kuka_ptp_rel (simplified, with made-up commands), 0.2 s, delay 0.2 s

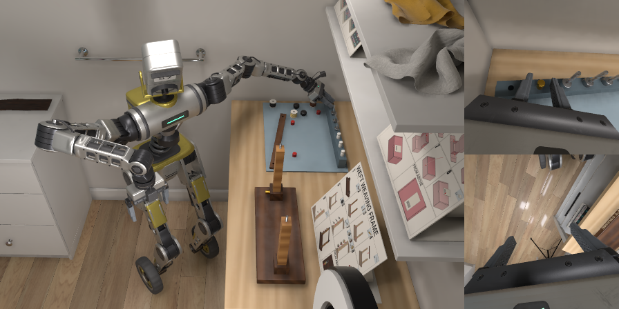R joints -24 129 35 113 -55 81 -140, 376 -275 288, 0 0 -100, 0 100 0, 110. L joints 109 121 -123 57 -39 27 -62, 171 835 86, 66 48 -57, 59 -81 0, 36. Torso joints 403. Base. Camera 1310 -662 1437, -58 45 -68, 61 79 0

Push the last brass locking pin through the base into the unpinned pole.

L: PTP_REL {A1 -0.12, A2 0.04, A3 0.00, A4 0.23, A5 -0.02, A6 -0.17, A7 0.11}
